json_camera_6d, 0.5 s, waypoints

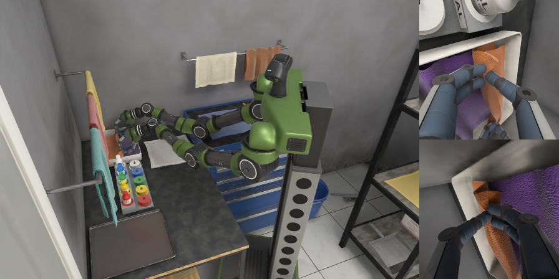R -546 -47 1850, -60 69 41, 79 44 42, 0, tips 0 -5 144, 12 6 146, -12 9 144. L -482 52 1709, -60 69 41, -79 -45 -42, 0, tips 0 3 145, 12 -12 146, -12 -12 145. Base. Camera 1104, 0 -82 -58
{"right": {"position": [-0.546, -0.047, 1.850], "rotation": [-0.110, -0.572, 0.813, 0.795, 0.441, 0.417], "gripper": 0.000, "thumb": [0.000, -0.005, 0.144], "index": [0.012, 0.006, 0.146], "middle": [-0.012, 0.009, 0.144]}, "left": {"position": [-0.482, 0.052, 1.709], "rotation": [0.108, 0.573, -0.813, -0.792, -0.445, -0.418], "gripper": 0.000, "thumb": [0.000, 0.003, 0.145], "index": [0.012, -0.012, 0.146], "middle": [-0.012, -0.012, 0.145]}, "base": [0.000, 0.000, 0.000]}

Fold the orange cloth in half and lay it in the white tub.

{"right": {"position": [-0.559, -0.046, 1.846], "rotation": [-0.063, -0.579, 0.813, 0.774, 0.486, 0.406], "gripper": 0.000, "thumb": [0.000, 0.023, 0.125], "index": [0.012, -0.017, 0.132], "middle": [-0.012, -0.012, 0.134]}, "left": {"position": [-0.495, 0.054, 1.705], "rotation": [0.084, 0.576, -0.813, -0.774, -0.476, -0.417], "gripper": 0.000, "thumb": [0.000, -0.026, 0.123], "index": [0.012, 0.013, 0.133], "middle": [-0.012, 0.012, 0.134]}, "base": [0.000, 0.000, 0.000]}
